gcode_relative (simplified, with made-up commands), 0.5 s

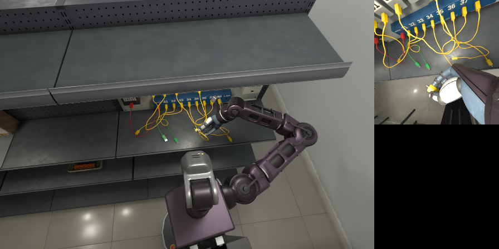R 365 -119 1260, -25 90 -37, 47 -22 -85, 9, tips 13 29 104, 18 51 105, 4 49 105, -10 45 102, -23 46 92. Base. Camera -5 39 2001, 48 -13 -87, -28 -96 -1

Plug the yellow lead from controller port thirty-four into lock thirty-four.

G91 G1 X46.7 Y-87.5 Z3.5 A7.7 B14.7 C-26.0 S0.0
M100 (thumb) 0.0 -4.7 2.9
M100 (index) 0.5 3.6 1.6
M100 (middle) -0.4 1.2 1.0
